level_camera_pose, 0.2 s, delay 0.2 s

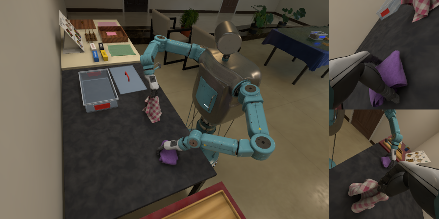R 10 678 816, 0 100 1, 39 1 -92, 0, tips 15 37 124, 21 48 125, 3 45 124. L 123 834 506, 0 100 1, 99 0 -13, 96, tips 15 12 123, 21 -104 125, 4 -105 126. Base. Camera 850, 8 69 72, 99 -12 0
R503669454500600501539501408000t500500500i500500500m500500500 L531708376500600501599500487096t500500500i500500500m500500500 B500500500

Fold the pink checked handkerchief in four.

R501666457500600501539501408000t503528487i497481491m502493496 L531710377i500498500
